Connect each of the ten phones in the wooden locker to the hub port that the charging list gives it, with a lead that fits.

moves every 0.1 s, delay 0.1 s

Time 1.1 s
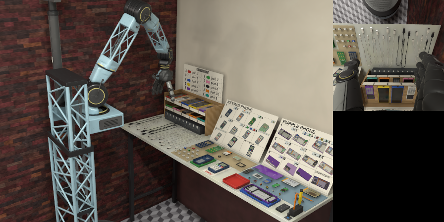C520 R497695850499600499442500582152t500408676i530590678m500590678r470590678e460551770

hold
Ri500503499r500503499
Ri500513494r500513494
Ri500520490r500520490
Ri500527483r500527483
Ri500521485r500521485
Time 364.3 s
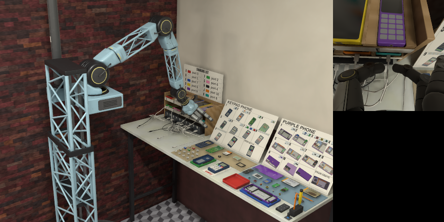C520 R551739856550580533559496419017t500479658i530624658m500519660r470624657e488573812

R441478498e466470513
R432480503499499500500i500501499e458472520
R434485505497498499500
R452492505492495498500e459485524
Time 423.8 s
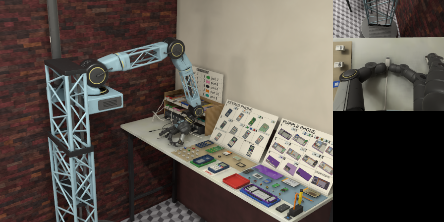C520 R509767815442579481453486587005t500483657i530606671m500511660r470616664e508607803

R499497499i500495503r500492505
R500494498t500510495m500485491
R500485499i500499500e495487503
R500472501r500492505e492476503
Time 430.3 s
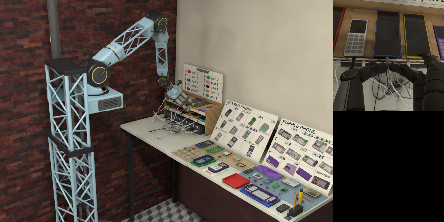C520 R529726893551580532559495419004t500485657i530595676m500512662r470595677e483570815

Rm500483489
Rt500510495m500481487
R501500501499501499500m500480487
R500500501498502497500
R500500502496502496500
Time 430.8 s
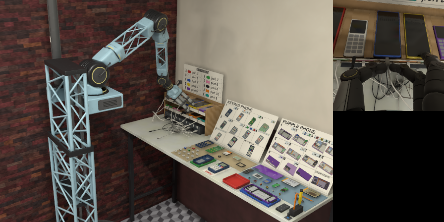C520 R529726893551580531558494419004t500485657i530595676m500512662r470595677e481570817

R500501502495502496500
R500500502496502497500
hold
R501500501499501499500
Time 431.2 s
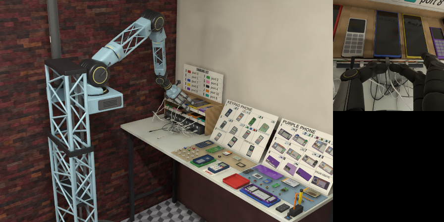C520 R529726894556579526556488418004t500485657i530595676m500512662r470595677e477570822

hold
hold
R500500501
R500500500499501499500m500479486
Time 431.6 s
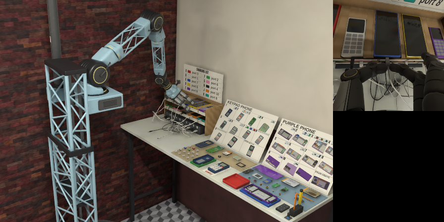C520 R529726894556579525555487418004t500485657i530595676m500512662r470595677e476570822

hold
R500500500499501499500t500508496i500499500m500482487
R500500500t500505498m500486491r500499500
Rt500504498m500488492
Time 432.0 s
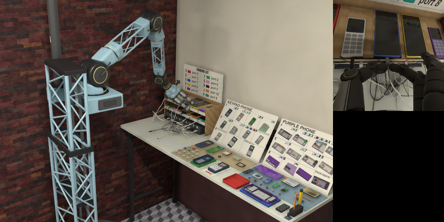C520 R529726894557578523554485417004t500485657i530594676m500512662r470595677e475570823

hold
hold
Ri500501500
hold
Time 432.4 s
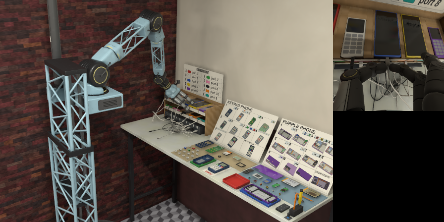C520 R528726894557578523554485417004t500484658i530594676m500511662r470594677e475570823

hold
R500500499500501500500
R500500499500503500500
R500500499500503500500
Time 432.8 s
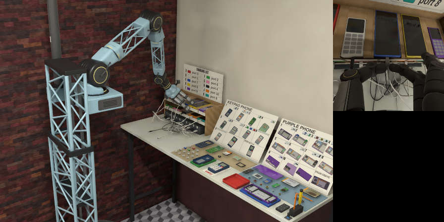C520 R528726894558578523554485417004t500484658i530595676m500511662r470594677e475570823

R500500500500503500500
hold
R501500500
hold
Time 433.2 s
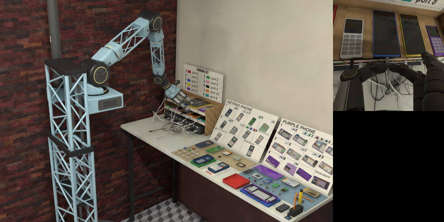C520 R528726894558578521551485415004t500484658i530595676m500511661r470594677e475570824

R502500501
hold
R502500501
Rt500506497m500488493r500501499
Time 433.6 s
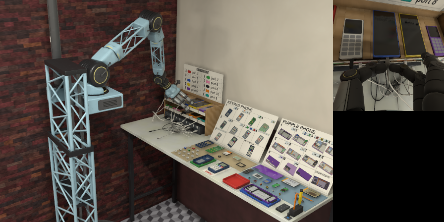C520 R529726894558578521550485415004t500483658i530595676m500511661r470594677e475571824

R501500501t500507496m500486491
Rt500509495m500485490
Rt500510495m500483489
Rt500509495m500485490
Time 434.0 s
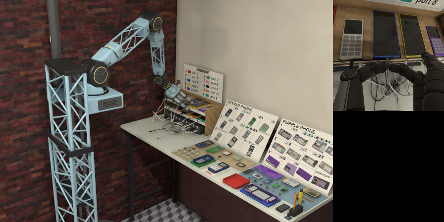C520 R529726894558578521550485415004t500483658i530595676m500511661r470594676e475571824

Rt500510495m500483490
Rt500511494m500482489
Rm500481488
hold
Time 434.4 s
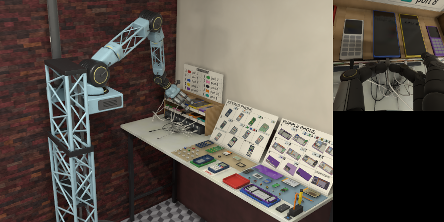C520 R529726894558578521550485415004t500483659i530595676m500511661r470594676e475571824

R500500499500499500500t500511493
R500499499499498500500
R501499500500497500500m500483489r500500501
R501499501500498500500t500508495i500499500m500487492r500499501
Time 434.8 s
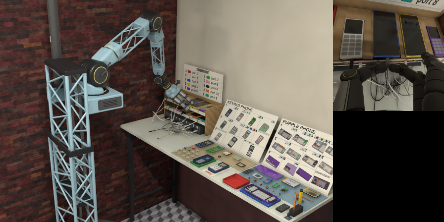C520 R529726894558579521552484416004t500483659i530595676m500511661r470595676e475570824

Rt500506497m500490495
R501500501t500507496m500489494r500499500
Rt500508495i500501500m500487492
Rt500509494m500486491r500501500
Rt500510494m500484490
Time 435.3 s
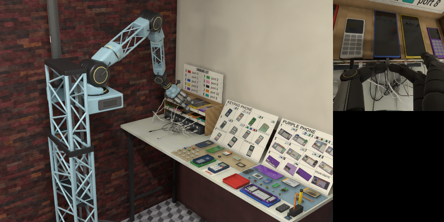C520 R529726894558579522553485417004t500483659i530595676m500511661r470595676e475570824

Rt500511493m500483489
Rt500512493m500482489
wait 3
R500500500
R499500500
R499500499
Rt500509494i500499500m500487492r500499500
R499500499t500506496m500491495
hold
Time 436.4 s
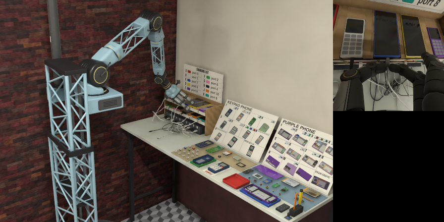C520 R529726894558579522553485417004t500483659i530594677m500511661r470594677e475570824

hold
hold
R499500500500499500500
R499500500500498500500
